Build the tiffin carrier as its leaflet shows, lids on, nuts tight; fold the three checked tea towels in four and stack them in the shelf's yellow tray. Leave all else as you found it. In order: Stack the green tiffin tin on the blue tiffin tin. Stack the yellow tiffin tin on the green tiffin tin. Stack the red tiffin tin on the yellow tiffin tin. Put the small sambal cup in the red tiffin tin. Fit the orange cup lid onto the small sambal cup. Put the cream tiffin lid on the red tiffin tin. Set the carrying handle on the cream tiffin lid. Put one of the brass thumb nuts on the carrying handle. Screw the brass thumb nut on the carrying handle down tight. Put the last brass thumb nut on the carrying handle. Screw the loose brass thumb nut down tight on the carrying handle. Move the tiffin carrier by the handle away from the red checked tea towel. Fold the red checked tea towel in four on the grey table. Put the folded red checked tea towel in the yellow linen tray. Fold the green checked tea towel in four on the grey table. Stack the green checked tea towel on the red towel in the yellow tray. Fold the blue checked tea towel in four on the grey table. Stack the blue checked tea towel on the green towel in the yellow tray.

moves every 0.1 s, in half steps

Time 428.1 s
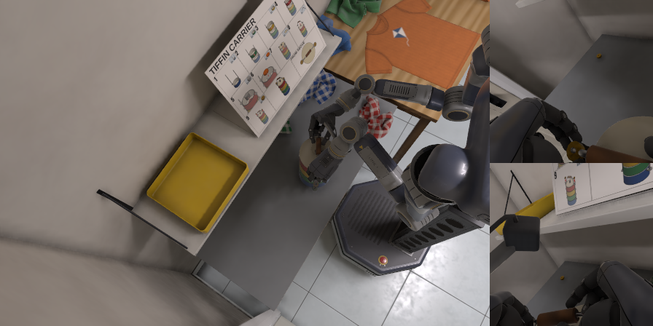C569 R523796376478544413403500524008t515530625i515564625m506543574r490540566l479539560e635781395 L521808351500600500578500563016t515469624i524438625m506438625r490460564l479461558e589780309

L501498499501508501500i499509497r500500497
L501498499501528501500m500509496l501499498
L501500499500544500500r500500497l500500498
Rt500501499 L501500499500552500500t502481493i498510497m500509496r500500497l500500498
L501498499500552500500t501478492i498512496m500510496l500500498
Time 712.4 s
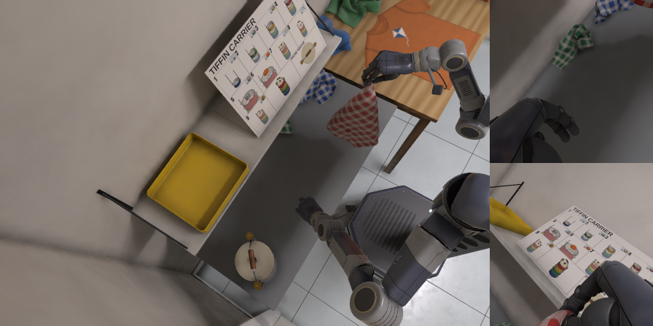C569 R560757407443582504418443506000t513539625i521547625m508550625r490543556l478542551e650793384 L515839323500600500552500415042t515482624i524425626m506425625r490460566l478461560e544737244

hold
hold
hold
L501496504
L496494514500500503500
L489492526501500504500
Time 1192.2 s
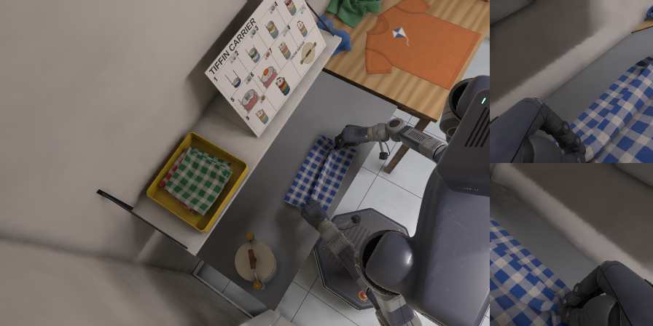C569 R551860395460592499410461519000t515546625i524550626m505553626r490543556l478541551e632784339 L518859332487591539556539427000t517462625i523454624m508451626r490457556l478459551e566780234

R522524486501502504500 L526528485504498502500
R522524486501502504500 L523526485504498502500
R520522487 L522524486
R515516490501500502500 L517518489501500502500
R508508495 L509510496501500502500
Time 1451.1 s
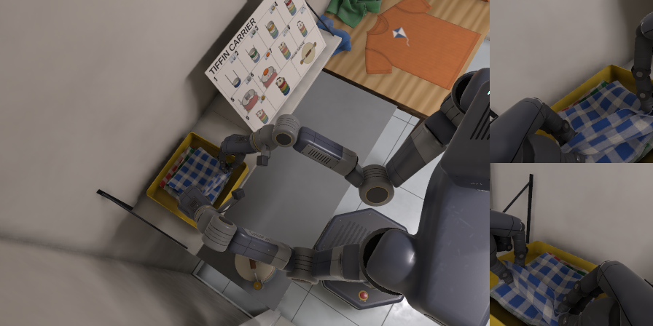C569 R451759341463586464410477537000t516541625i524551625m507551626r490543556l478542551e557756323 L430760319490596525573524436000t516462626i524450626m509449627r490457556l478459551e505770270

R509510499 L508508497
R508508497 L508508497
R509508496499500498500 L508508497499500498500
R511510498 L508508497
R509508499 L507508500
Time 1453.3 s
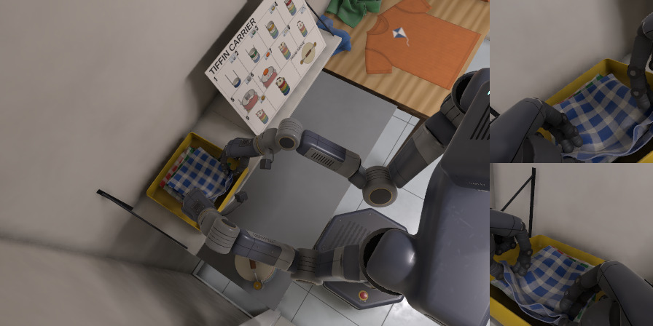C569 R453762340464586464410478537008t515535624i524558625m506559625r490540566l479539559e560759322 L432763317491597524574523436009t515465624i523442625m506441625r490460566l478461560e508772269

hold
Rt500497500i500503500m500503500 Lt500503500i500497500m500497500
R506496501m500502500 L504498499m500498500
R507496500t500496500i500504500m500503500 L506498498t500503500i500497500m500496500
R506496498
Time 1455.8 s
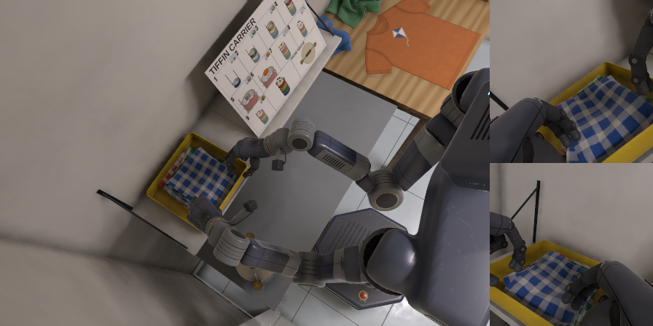C569 R461755337463586464410476537026t515527624i524567625m506567625r490540566l479539559e563760320 L439756310490596525573524437026t515474624i523433625m506433625r490460566l478461560e509772267

R517484496501500502500t500498500i500502500m500501500 L514482488501502502500t500501500i500498500m500498500
R516480499501500504500i500501500e504496492 L514478488502500503500m500499500
R517480501501500504500t500498500i500502500m500502500 L514478488502500503500t500502500i500498500m500498500
R520478501502500503500i500501500 L514478488502500503500m500499500
R518478502502500503500i500502500m500502500 L512476490502500503500t500502500m500498500
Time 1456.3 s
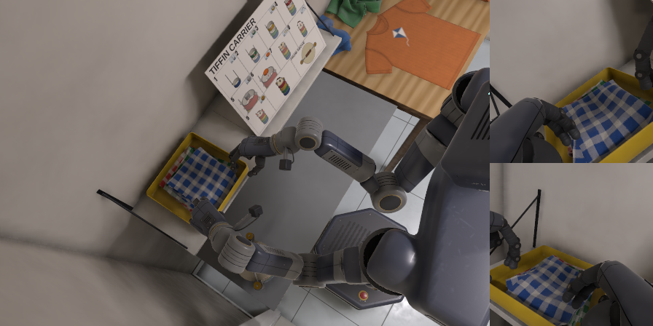C569 R464750336460585466411473536030t515524624i524569625m506569625r490540566l479539559e565760318 L442751307488595527573527437030t515475624i523431625m506430625r490460566l478461560e509772266

R517478501501500504500t500499500i500501500 L513476491502500503500i500499500m500499500
R517480501501500504500t500498500i500501500m500501500 L513478491t500502500i500499500m500499500
R514482500m500501500 L512480490503500501500
R513484501501500502500i500501500 L511482491504500502500i500499500m500499500
R512488500 L508486495
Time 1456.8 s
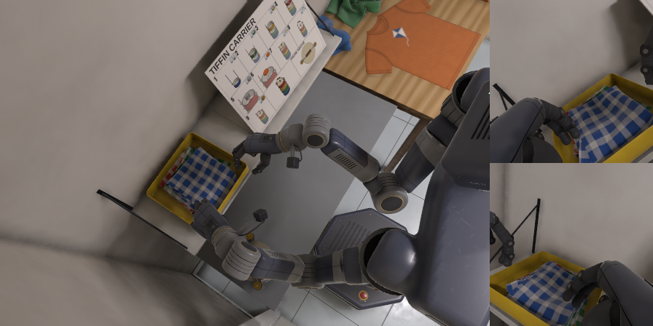C569 R467745336458584466412470536033t515523624i524571625m507571625r490540566l479539559e566760318 L444746304486594530572530438033t515477624i523429625m506429625r490460566l478461560e507771265

R510490501501500502500 L508488497
hold
hold
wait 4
R503500501
hold
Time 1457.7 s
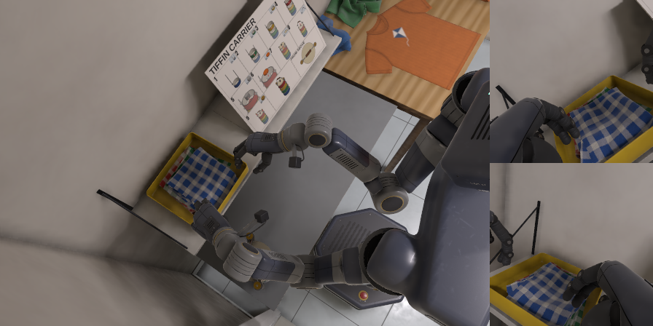C569 R468744336457584467412470536034t515522624i524571625m507571625r490540566l479539559e566760318 L444744303486594530572531438034t515477624i523429625m506429626r490460566l478461560e506771265

hold
hold
R501498502 L501498502501500502500
R497498502501500502500 L497498507t500499500m500501500
R492500503501500504500t501505499i499497499m500497499r500500499 L494500509501500502500i500501500
R489500505t500502500i500498500m500498500r499500500 L491500511502500503500i501500500
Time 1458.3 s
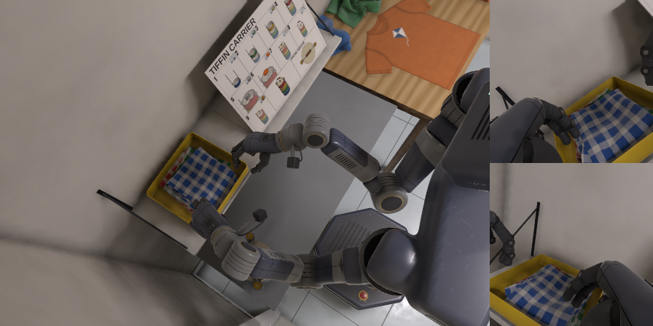C569 R466745337456584467412468536031t515524624i523570625m506570625r490540566l479539559e565760318 L443745305485594531572532438033t515477624i523429625m506429625r490460566l478461560e506771266

R485500510502500503500t501504500i500498500m500498500r500500499 L488500515502500503500t501494499i500503500m500503499r500500499l501500499
R482500509502500503500t500500501m500498501r500500501 L485500517502500503500t500497500i500503500m500503500r500501500l501500500
R479500509501500504500t500502500i500499500m500498500r501500500 L482500519503500505500t500495499m500503499r500500499l501500499
R477502508502500506500t500508498i499496499m500495498r500500498l500501498 L480498520503500505500t500499500i500503500m500502500r500500501l500500501
R473502513503500508500t500501500i499500500m500499499r499500500l501500500 L479500523503500505500t500498500r500499500l500500499
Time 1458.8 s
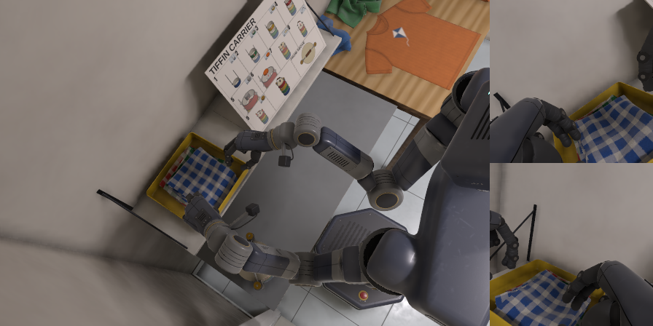C569 R459745339453582469414464535022t515530623i523567625m506566624r490540565l478539558e563759320 L437745310482593533570536439024t515472624i524433625m506433625r490460566l479461560e506770267

R470502513502500506500t500505499i500498500m500497499r500500499l500500499 L476500525503500505500t501493499i499504499m500504499r500500498l500500498
R468502514502500506500t500498501m500499501r500500501l500500501 L473500528504500507500t500501500i500501500m500500501r499500500l500500499
R468502514503500508500t500501501i501497500m500497501l500500501e484490505 L471500529504500507500t500496499i500503499m500503499r500500499
R468502514503500508500t500501501i500497500r500500501 L473502528506500506500t499501501i501501501m500502501r500500502l500500501
R470504513502500506500t500503500i500497500m500496500 L473504525506500506500t500499500i500501500m500501500r500500501
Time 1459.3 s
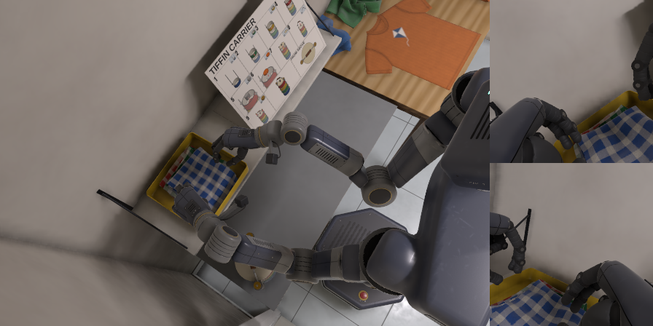C569 R449746343448580470416459534018t515530624i524564625m506563625r490540566l479539559e559757322 L428746317477590537568542440018t515469624i524436625m506436625r490460566l479461559e505769269

R472508511502500506500t500503500i500496500 L477506523503498505500t500494498i499503499m500503499r500500499l500500499
R476508511502500506500t500504500m500497500 L478506522503498505500t500497501i500505500m500505500r500500501l500500501
R478510510503500505500i500496500 L480508520503500505500t500499501i500503500m500504500r500500501
R478512510t500503499i500499500m500498500 L482510519t500501502i501502501m500503501r500500501
R479512509501502504500t501509497i499496499m500495498r500500497l500500498 L482512519502500503500t499500500m500501500
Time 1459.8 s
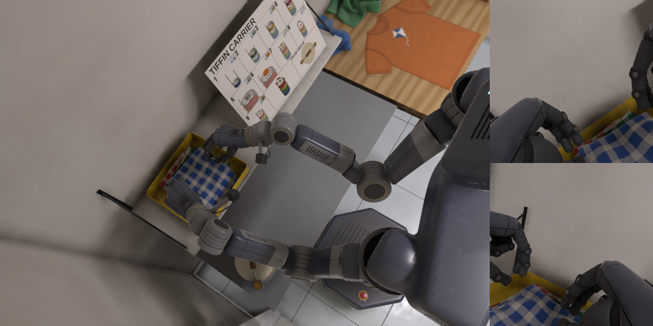C569 R441749346445579472417455533009t516535624i524560625m506559625r490540566l479539559e556756325 L421748323474588539567546442011t515466625i524440625m506441625r490460566l478461560e504769271

R482512509501502504500t500501500i500498500m500499500r500500501l501500500 L482512517502500503500t500494498i499503499m500503499r500500498l501500499
R482514509501500504500t500503500m500499500r500500499 L484512515502500503500t500498500i500501500m500501500r500500499l501500500
R482514509501500504500t499497502m500499501r500500501l500500501 L485510517502500503500t501493498i499503499m500503499r500500499l500500499e496498498
R485516510t499501501i500497501m500496501 L485512517502500503500t500500501i500501501m500502501r500500501l500500501
R487514509502500503500t499502501i500496501r500500501 L485512514t500498501i500504501m500504501
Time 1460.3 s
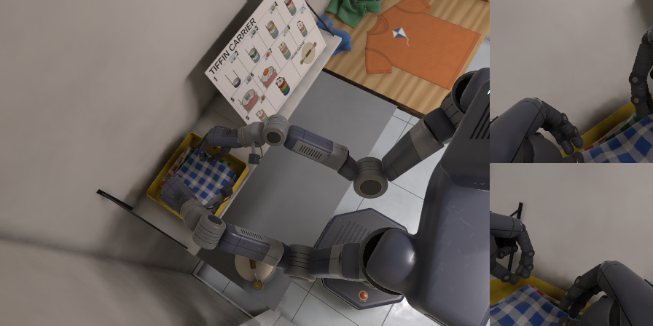C569 R436754348443577472419452533003t515538624i524557626m506555626r490540566l478539559e554756328 L415752328472587541566548442003t515461624i523443625m506444625r490460566l479461560e503769272

R488514508t500504500i500495500m500495500 L489514512501500502500i501504500m500504500
R492516505t500505500i500494500 L492514510501500502500t500496501i500506500m500505500
R493514504t501506498i499496498m500496498r500500499 L494514509t500497499i500503499m500501499l500500499
R496514505501500502500t501512496i498493498m499494497r500500497l501501498 L496514508501500502500t500492498i499505499m500504499r500500499
R496514505t502519492i498490496m499490495 L496512505t501486495i498508497m499507497r500500497l501500497
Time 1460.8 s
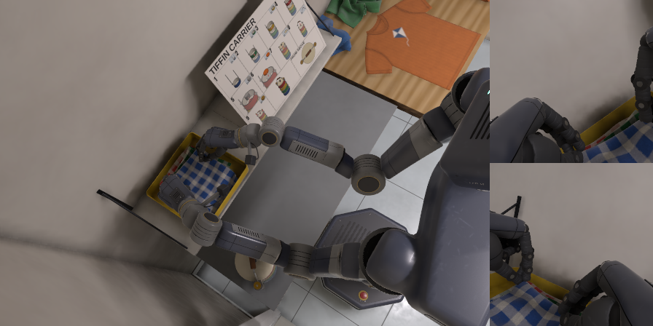C569 R432758350442577473420450533000t515543624i523551625m506551625r490540564l479539558e553756331 L412757330471586542565550443000t515458624i524449625m507449625r490460566l479461559e504769272

R498514504t501511496i499494498m499494498r500500497l501501497 L498512504t502480492i497511496m499510496
R498510501t500503499i500498499m500498499r500500497 L499510503t501489496i498506498m499506498r500500497l501499497
R501506502m499499499r500500497l500500498 L502508503t500497499i500502499m500501499r500500497l501500497
R502502503t500502499m500499499r500500497l500500498 Lt500498499m500501499r500500497
Rr500501498 L503500501i500502499m500501499l500500498
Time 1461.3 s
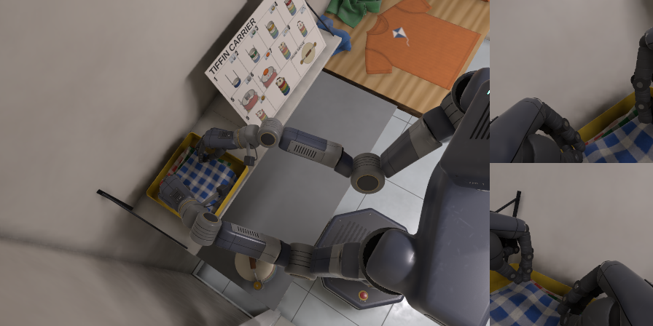C569 R431761350442577473420450533000t515542624i524551625m506551625r490540560l479540555e553757332 L412759331471586542565550443000t515458624i524450625m506449625r490460561l479461555e504769272

L503498501r500499499
R504498499r500501500 Ll500499500
Rt500504499m500498499
hold
R503500501
R503502501 L503502501
R504506502 L503506501
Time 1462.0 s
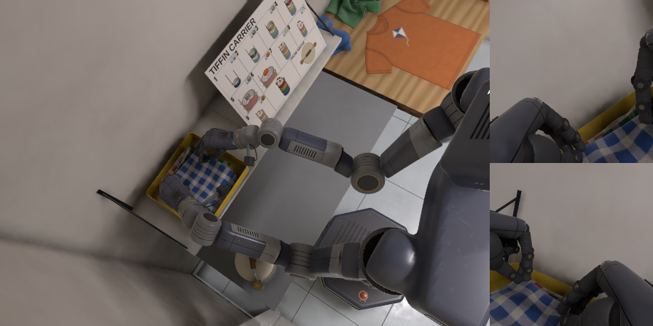C569 R431761350442577473420450533000t515542624i524551625m507550625r490541560l479540554e553757332 L411760331471586542565550443000t515458624i524449625m506449625r490459560l479460555e504769272

R506508501 L504510499t500496499m500502499
R504510499m499498500 L506510501
R504510499 L504508499
R503510501 L503508501
R503510501m500498499 L503508501
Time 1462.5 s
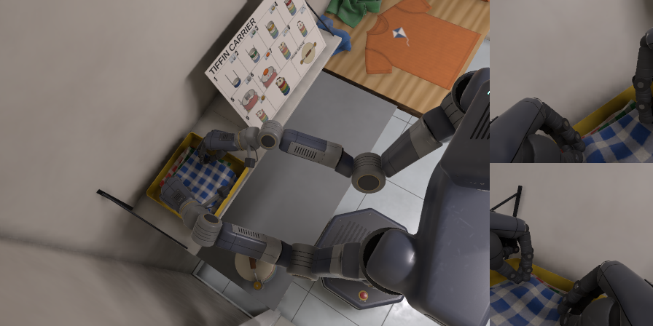C569 R431764350442577473420450533000t515542624i524551625m506550625r490541560l479540554e554758332 L411763331471586542565550443000t515458624i524449625m506450625r490459560l479460555e506770272

R503510501 L504508502t501493498i499504499m500504499
R506508501 L504508502t502486495i498507498m499507497
R504506502t501511496i498495498m500495497 L503508501t502480492i497510496m499509495r500499498l500499498
R503506501t502518493i497492497m499492496l500500499 L503506501m499509495
R501504502t502519492i497491496m499491495r499501498l500501498 L501502502i497510496r500499497
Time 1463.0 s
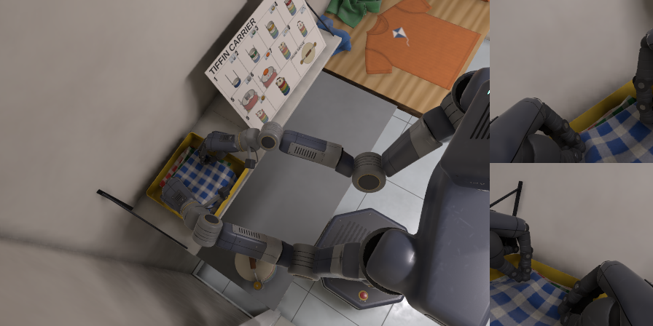C569 R431767350442577473420450533000t515544624i523551625m505549625r490541560l479540554e554759333 L411765331471586542565550443000t515455624i524450625m506451625r490458559l479459553e507771272

R499500503 L501500504l500499498
R498496504i498490496r500501497l500501498 L499498506r499499498
R498498504r500501498l500501498 L498498504
R501498504r500501498 L499498503
R501498504 L499498503r500499499
